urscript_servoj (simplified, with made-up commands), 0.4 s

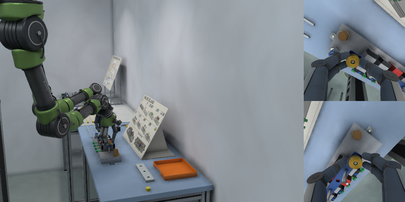R joints -51 13 87 -7 -61 -168, 432 187 893, 0 0 -100, -76 -65 0, 33, tips 0 -26 146, 12 24 146, -12 24 147. L joints 38 3 100 41 -105 91, 431 405 892, 0 0 -100, 48 -88 0, 19, tips 0 17 143, 12 -18 146, -12 -20 146. Torso joints 708. Base. Camera 168 -1431 1453, 29 94 -21, 96 -29 0
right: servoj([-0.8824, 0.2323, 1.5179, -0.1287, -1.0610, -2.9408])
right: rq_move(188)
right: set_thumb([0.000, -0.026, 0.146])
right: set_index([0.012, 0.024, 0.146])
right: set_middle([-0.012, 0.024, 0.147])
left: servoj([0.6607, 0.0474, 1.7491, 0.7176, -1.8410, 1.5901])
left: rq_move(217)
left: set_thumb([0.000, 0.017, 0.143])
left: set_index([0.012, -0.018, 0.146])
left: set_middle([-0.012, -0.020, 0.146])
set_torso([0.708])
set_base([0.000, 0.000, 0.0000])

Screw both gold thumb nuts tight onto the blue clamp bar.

right: servoj([-0.8815, 0.2325, 1.5174, -0.1277, -1.0617, -2.9390])
right: rq_move(200)
right: set_thumb([0.000, -0.020, 0.146])
right: set_index([0.012, 0.021, 0.146])
right: set_middle([-0.012, 0.019, 0.147])
left: servoj([0.6609, 0.0547, 1.7426, 0.7190, -1.8480, 1.5889])
left: rq_move(247)
left: set_thumb([0.000, 0.006, 0.139])
left: set_index([0.012, -0.008, 0.143])
left: set_middle([-0.012, -0.011, 0.143])
set_base([0.000, 0.000, -0.0003])
